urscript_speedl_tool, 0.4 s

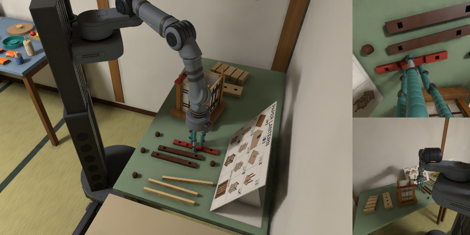R 95 982 855, 0 100 0, -98 0 -19, 35. Base. Camera 999, 0 69 73, 100 0 0

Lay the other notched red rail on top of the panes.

speedl(in_tool([-0.012, -0.014, -0.180, 0.00, 0.01, -0.12]), a=5)
rq_move(252)
set_base([0.000, 0.000, 0.000])
